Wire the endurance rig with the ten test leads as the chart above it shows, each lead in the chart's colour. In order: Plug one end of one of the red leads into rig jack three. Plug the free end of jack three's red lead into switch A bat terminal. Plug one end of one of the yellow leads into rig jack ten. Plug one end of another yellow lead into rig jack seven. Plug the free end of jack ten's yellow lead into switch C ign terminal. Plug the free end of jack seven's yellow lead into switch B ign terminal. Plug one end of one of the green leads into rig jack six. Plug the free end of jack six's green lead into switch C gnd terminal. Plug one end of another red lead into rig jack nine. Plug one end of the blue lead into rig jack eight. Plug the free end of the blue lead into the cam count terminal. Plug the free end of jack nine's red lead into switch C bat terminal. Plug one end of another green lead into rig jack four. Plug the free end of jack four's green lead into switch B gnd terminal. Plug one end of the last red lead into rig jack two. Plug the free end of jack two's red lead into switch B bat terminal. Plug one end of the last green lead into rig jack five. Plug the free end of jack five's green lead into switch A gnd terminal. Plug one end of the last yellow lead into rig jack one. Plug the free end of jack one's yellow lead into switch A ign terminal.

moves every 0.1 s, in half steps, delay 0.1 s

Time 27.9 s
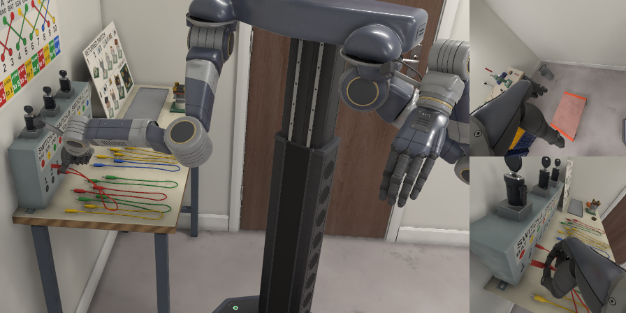C530 R389691553461592501503500600000t517535607i520551608m507544566r490542559l478541554e482635500 L582619442500600500558500582096t515512623i521394624m504394625r487393622l472396602e640629482

hold
hold
hold
hold
hold
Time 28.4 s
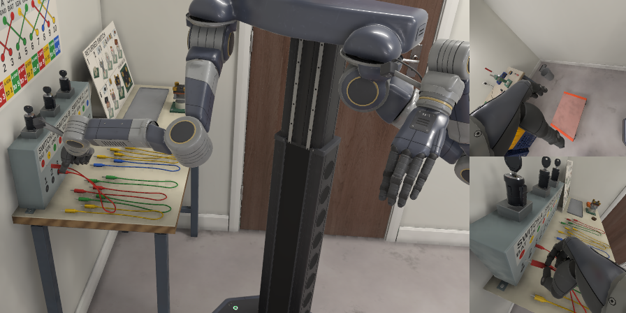C530 R389691553461592501503500600000t517535607i520551608m507544566r490542559l478541554e482635500 L582619442500600500558500582096t515512623i521394624m504394625r487393622l472396602e640629482

hold
hold
hold
hold
hold
R495500511500502500500
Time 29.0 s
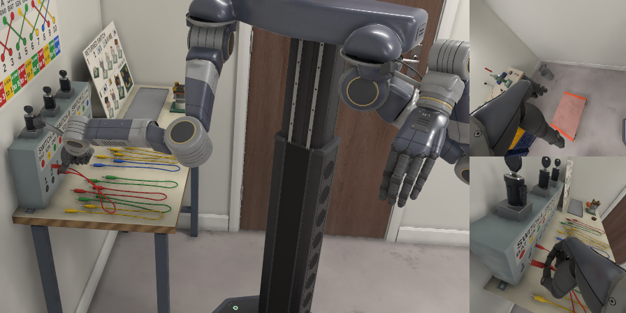C530 R389691553461592501503500600000t517535607i520551608m507544566r490542559l478541554e482635500 L582619442500600500558500582096t515512623i521394624m504394625r487393622l472396602e640629482

R490500517498504499500
R489502515
R489502506
R488500503
R490498502
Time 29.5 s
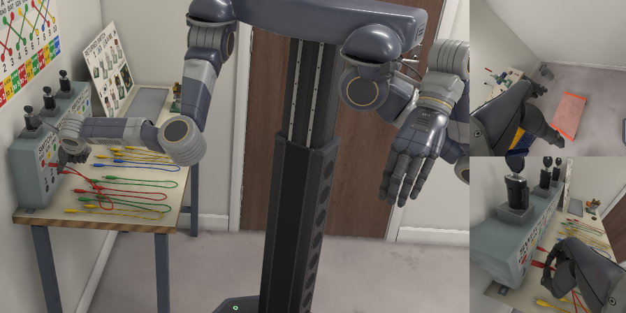C530 R386691555461592501505500600000t517535607i520551608m507544566r490542559l478541554e477635500 L581619442500600500558500582096t515512623i521394624m504394625r487393622l472396602e640629482

R492496498
R493492497
R494490495t501504498i500496498l501500500
R494492493i500495497e498490495
R495496496t502505497i501494497m500500499r500501499l501500499
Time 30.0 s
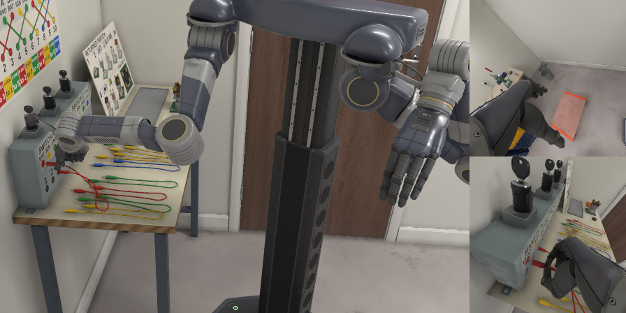C530 R385689554461592502505500600000t517535607i519551608m507544566r490542559l478541554e477634500 L582619442500600500558500582096t515512623i521394624m504394625r487393622l472396602e640629482

R496498498499500502500t501506497i501494496m500500498r500501498l500500498
Ri501493496l500501498
Rt501507496m500501498r500501498
hold
Rl500500499
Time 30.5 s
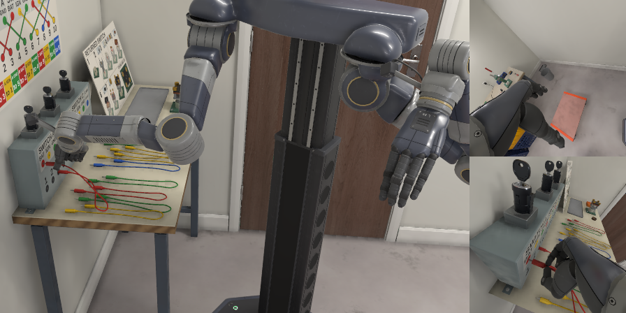C530 R385689554461592501505501600000t517536606i519551608m507545564r490543557l478542552e477633500 L582620442500600500558500582096t515512623i521394624m504394625r487393622l472396602e640629482

Rm500500499r500500499
hold
hold
hold
hold
